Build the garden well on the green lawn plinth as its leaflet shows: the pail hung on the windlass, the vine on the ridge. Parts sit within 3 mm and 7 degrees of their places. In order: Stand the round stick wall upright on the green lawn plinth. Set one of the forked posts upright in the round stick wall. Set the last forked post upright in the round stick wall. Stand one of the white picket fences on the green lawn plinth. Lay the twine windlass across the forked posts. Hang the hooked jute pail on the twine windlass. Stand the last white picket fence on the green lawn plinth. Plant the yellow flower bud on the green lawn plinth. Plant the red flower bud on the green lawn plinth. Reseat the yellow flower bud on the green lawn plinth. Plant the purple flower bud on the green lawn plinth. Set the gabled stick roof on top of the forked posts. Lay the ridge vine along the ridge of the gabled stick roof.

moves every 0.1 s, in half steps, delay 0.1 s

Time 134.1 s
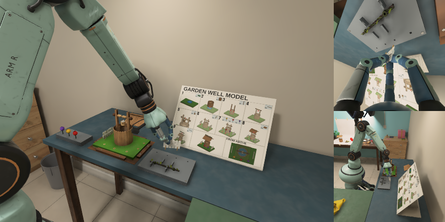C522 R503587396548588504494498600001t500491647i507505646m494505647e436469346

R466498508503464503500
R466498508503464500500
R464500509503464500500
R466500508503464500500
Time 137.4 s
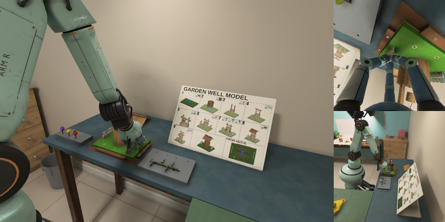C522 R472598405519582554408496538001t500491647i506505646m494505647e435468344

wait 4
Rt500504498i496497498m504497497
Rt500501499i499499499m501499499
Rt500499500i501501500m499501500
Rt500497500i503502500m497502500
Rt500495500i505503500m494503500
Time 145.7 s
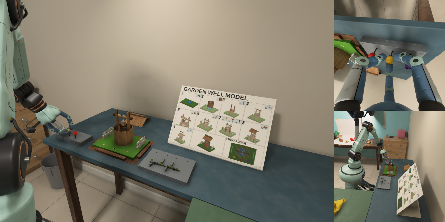C522 R385597422541586532440499580018t500484647i515509647m485509647e397477362

R503462500
R514458509
R527464519499500499500
R549472533
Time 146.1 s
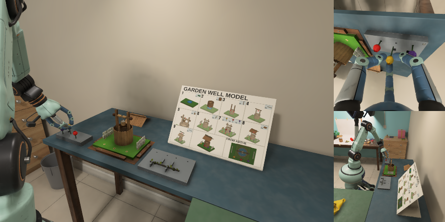C522 R387590424541586532439499580018t500484647i515509647m485508647e400474358

R569480536497500497500
R585488513
R592490483500500497500
R590494458500500497500
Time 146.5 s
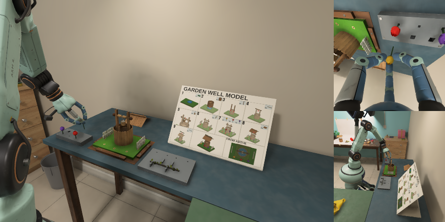C522 R403586428542586530439501580018t500484647i515509647m485508647e407472356

R587498446499500496500
R583502445
R574506447
R562512454497502497500
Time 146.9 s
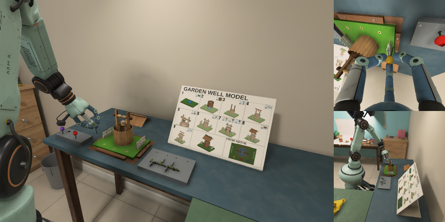C522 R422586417543585530439503579018t500484647i515509647m485508647e416467347

R547518465
R529522481
R511522489
R504514496
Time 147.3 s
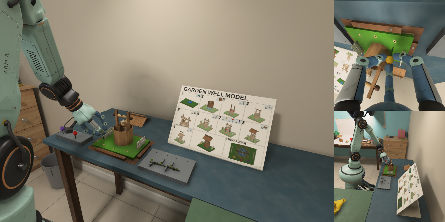C522 R431590410544585529440504580018t500484647i515509647m485508647e419466344

hold
R500500500
hold
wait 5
R501502501496500510500
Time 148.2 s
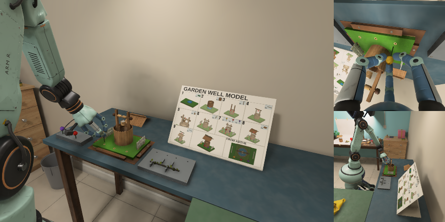C522 R431591410545585529440504580018t500484647i515509647m485508647e418466345

R503502503491500517500
R504502501494500514500
R501504501
R500506500
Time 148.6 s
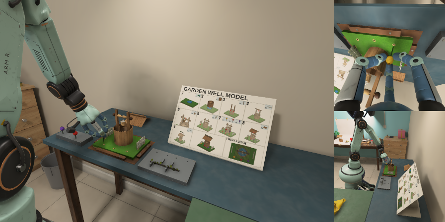C522 R431592410537590525440502580017t500484647i515509647m485508647e420466344

R500508500
R500508500
R500506500
R500506500
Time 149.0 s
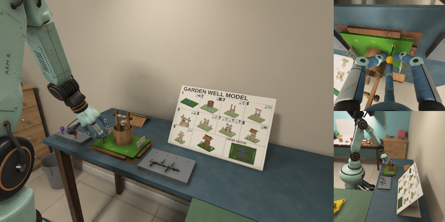C522 R431593410537590525440502580017t500484647i515509647m485508647e420466345

R500506500
R499504501
hold
hold
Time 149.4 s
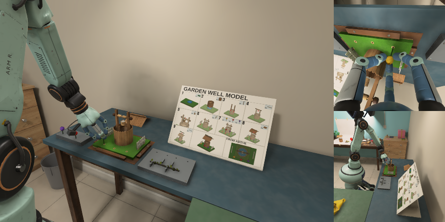C522 R431594410537590525440502580017t500484647i515509647m485508647e419467346

hold
R501504499
R501506499
R501506499
R501504501
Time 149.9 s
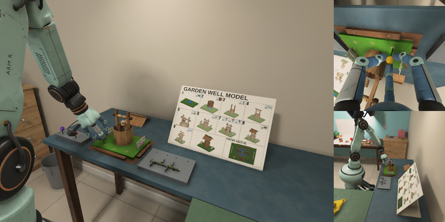C522 R431595410537590525439502580017t500484647i515509647m485508647e419467347

R501504501
R501504501
hold
R500502500
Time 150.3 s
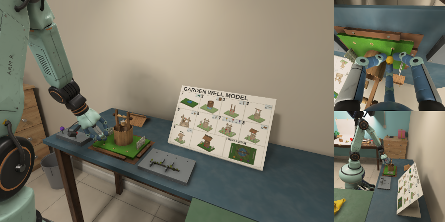C522 R432596410537590525439502580017t500484647i515509647m485508647e419468348

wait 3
Rt500499500i501501500m499501500
hold
Rt500499500
Rt500499500i501500500m499500500
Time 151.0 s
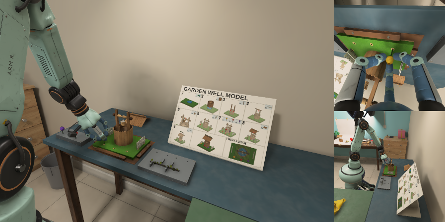C522 R432596410537590525439502580019t500484647i516509647m485509647e419468348

Rt500499500i501500500m499500500
Rt500499500
Rt500499500i501501500m499501500
hold
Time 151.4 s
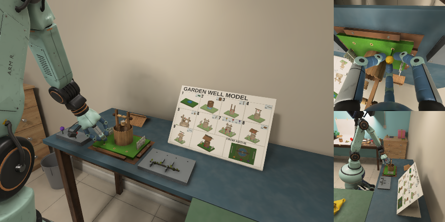C522 R432596410537590525439502580021t500483647i517509647m484509647e419468348

Rt500499500
Ri501501500m499500500
Rt500499500m499500500
hold
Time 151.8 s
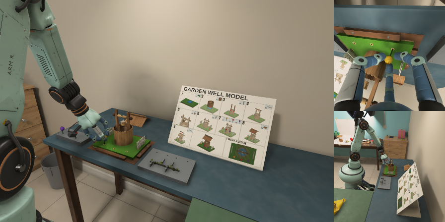C522 R432596410537590525440502580023t500481647i518510647m483510647e419468348

Rt500499500i501500500m499501500
Rt500499500i500499500
R500486500t500495500i503501500m497502500
R500466500m497502500
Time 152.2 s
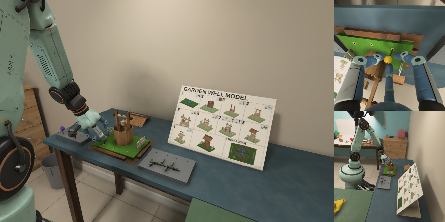C522 R432596410537590525440502580025t500480647i519510647m482511647e419468348

R493460501500492500500
R479468504500482500500
R467482507500474500500
R463492508500468500500
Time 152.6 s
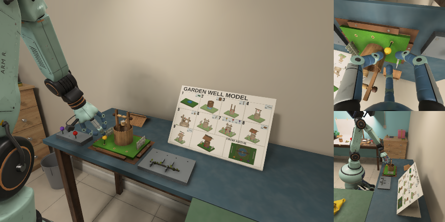C522 R428588411534589529432502574032t500476647i521512647m479512647e420465341

R460498508501464501500
R457498508500464503500
R457498508499464501500
R459500509500464500500
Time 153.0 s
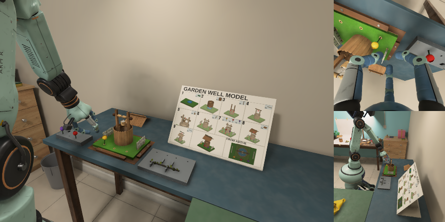C522 R419587413525590537415502553033t500476647i521512647m479512647e420464338

R459500509501464501500
R457498508500464503500
R459498506500464503500
R460498508501464501500
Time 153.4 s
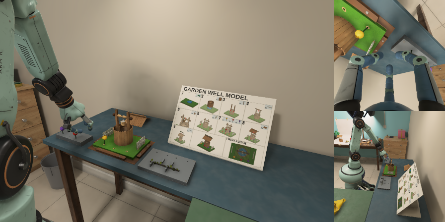C522 R409587415513590542404501528033t500476647i521512647m479512647e420464337

R460498508501464501500
R462498509500464503500
R464498509500470503500
R470500507500476500500
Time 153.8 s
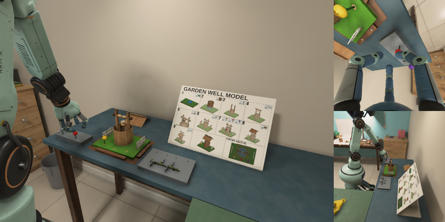C522 R400587417501589545400500501033t500476647i521512647m479512647e419464337

R477500505500480500500
R486500503500486503500
R493500501500492503500
hold
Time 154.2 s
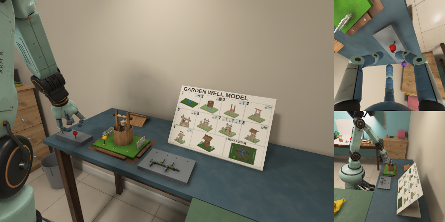C522 R396587418494589544401500488033t500476647i521512647m479512647e419464338

hold
hold
hold
R500516500499500499500
R500532500
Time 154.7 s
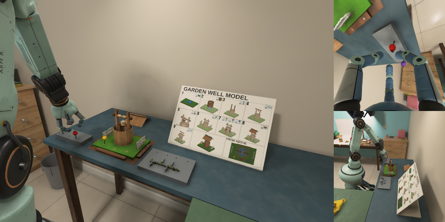C522 R396587418494589544401500487033t500476647i521512647m479512647e419464338

R499536501
R500534500
R500528500
R500520500
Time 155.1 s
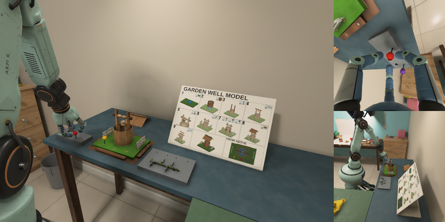C522 R396595418494590544401500487033t500476647i521512647m479512647e417466345

R500510500
R500502500
hold
hold
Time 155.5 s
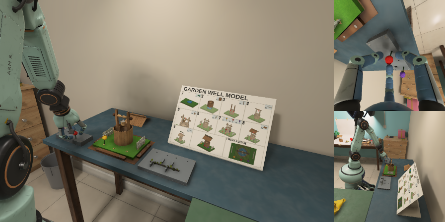C522 R396597418494590544401500487033t500476647i521512647m479512647e417467348

Rt500506500i494497500m505497500
hold
Rt500506500
Ri498499499
Rt500503499i496498498m504498499
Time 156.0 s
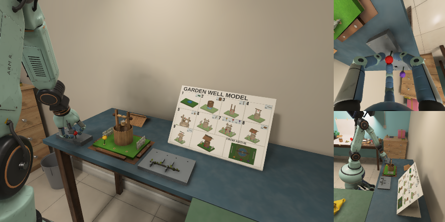C522 R396597418494590544401500487022t500482647i516509647m483510647e417467347

Rt500502500i498499500m503498500
Rt500502499i497498499m503498499
Rt500502499i497498499
Rt500503499i496498498
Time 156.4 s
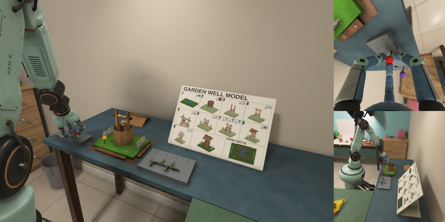C522 R396597418494590544401500487018t500483647i515508647m485509647e417467347

hold
hold
Rt500501500i500499500m501500500
hold
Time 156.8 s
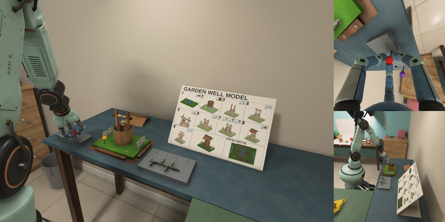C522 R396597418494590544401500487017t500484647i514508646m485508647e417467347

hold
Rt500502500i499500500m501499500
hold
Rt500502499
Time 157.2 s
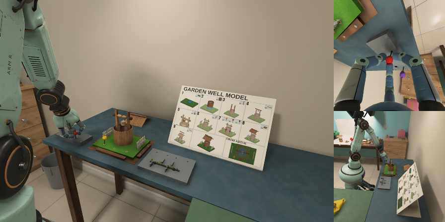C522 R396597418494590544401500487017t500484647i515508647m485509647e417467347

hold
hold
hold
R500488500
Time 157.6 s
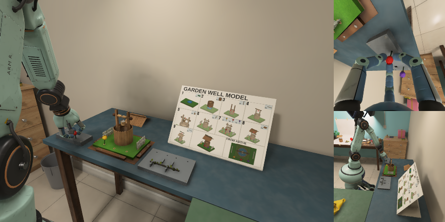C522 R396597418494590544401500487017t500485647i514509647m485509647e417467347

R501476501
R503470500
R506470497501500499500
R518468493506496500500
